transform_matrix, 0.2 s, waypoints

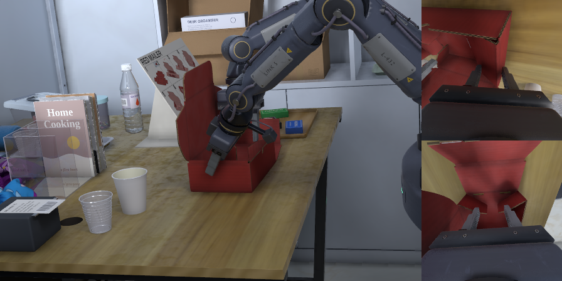R 570 -87 826, 1 7 -100, -100 5 -1, 56. L 594 103 817, 47 -35 -81, 22 93 -28, 46. Base. Camera 160 1603 1296, 27 -93 -26, -96 -25 -10
right matrix: -0.049 -0.999 0.009 0.570 -0.996 0.050 0.073 -0.087 -0.073 -0.005 -0.997 0.826; gripper: 0.056
left matrix: -0.857 0.218 0.466 0.594 0.046 0.935 -0.353 0.103 -0.513 -0.281 -0.811 0.817; gripper: 0.046
base: 0.000 0.000 0.000

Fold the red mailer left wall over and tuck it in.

right matrix: -0.047 -0.999 0.002 0.569 -0.996 0.047 0.074 -0.087 -0.074 0.001 -0.997 0.823
left matrix: -0.809 0.182 0.558 0.598 0.040 0.966 -0.257 0.103 -0.586 -0.186 -0.789 0.807; gripper: 0.041
base: 0.000 0.000 -0.001
